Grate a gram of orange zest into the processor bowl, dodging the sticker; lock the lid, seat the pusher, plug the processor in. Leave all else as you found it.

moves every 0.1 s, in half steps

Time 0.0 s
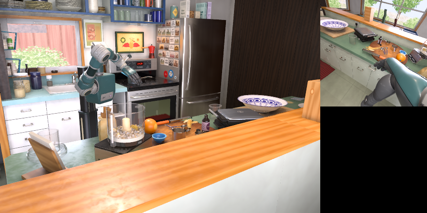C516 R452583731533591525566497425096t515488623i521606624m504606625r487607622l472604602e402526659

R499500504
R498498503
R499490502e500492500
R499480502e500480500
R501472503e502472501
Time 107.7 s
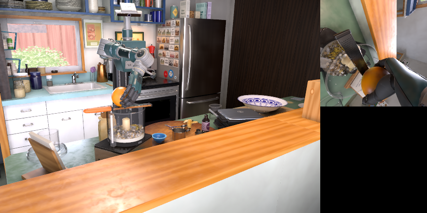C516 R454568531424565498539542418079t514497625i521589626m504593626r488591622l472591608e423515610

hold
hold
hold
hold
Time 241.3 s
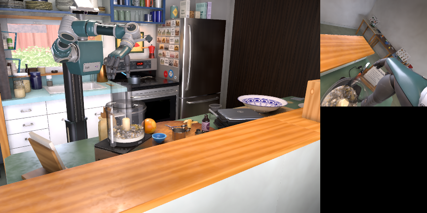C516 R453540523495599491453490412096t515488623i523606624m506606626r490540566l479539560e386490571

R455500470498466499500
R452500468498462499500
R456502468500462500500e421520464
R461502469500462500500e423526468
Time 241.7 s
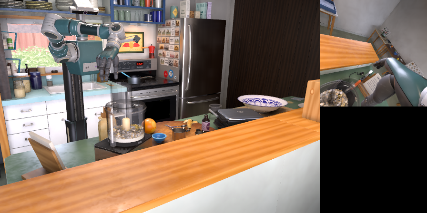C516 R443540515498599489479489403096t515488623i523606624m506606626r490540566l479539560e368489564

R461502469500462500500
R458500470500464500500t500503501i500498501m500497500
R456504468501464498500t500499500i500500501m500500499
R456508468499462497500t500502501i500498501m500497500
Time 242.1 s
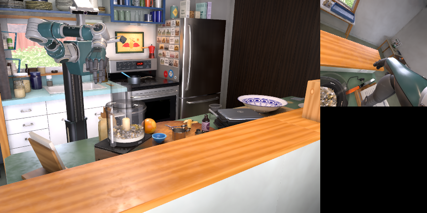C516 R435541507501599490507490401096t515489623i523605624m506604625r490540566l479539560e351494559

R458516470498462499500t500499500i500499500m500501500
R462522470500464500500i500499500m500499500
R464534471500464500500t500501500i501500500m500499500e447534493
R466546472498462499500t500506502i501500500m500496500r500500498l500501498e450534496
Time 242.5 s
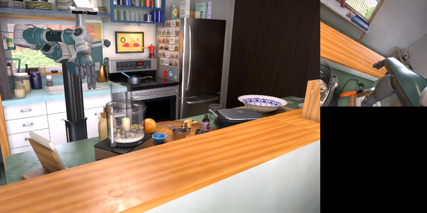C516 R426547499503599490534490407096t515489623i523600626m506604625r490540566l479539560e337501557

R471566476501464498500t500502500m500497500r501500500l500501500e460542495
R476584479501468498500t500506501i500502499e473544494
R484596484498474499500t500512502i500498500m500495500r500500499l500500499e484540494
R493602493498478499500t500503500i500503499m500497500r499500500l500499500
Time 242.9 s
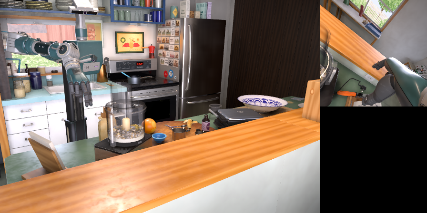C516 R421564494506599491556490418087t515497625i524597627m506600625r491540566l479539559e330509557

R495604497501480498500t500502499i500499498m500495500
R495602497501482498500t500499499i500497498m500495500r500500501
R495602497498482499500t500503500i500494499m500495500
R496604495498482499500t500505500i500498499m500495500
